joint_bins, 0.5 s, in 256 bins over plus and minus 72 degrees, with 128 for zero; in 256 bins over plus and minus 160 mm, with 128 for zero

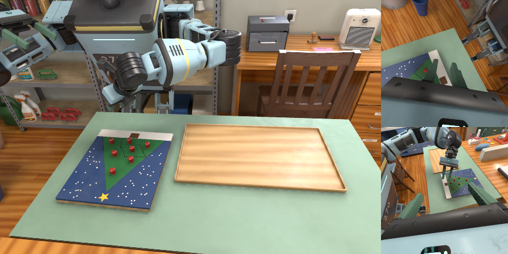R joints 94 40 -18 121 -73 87 -10, 412 -129 343, 15 85 -51, 99 -10 13, 110. L joints 123 39 -91 96 -48 78 -72, 459 89 147, -37 -52 -77, -82 57 0, 32. Torso joints 396. Base. Camera 1134 441 593, -78 -13 -61, -13 99 -4

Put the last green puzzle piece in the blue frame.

128 128 128 128 128 128 128 255 131 135 131 140 130 128 134 73 128 128 128 128
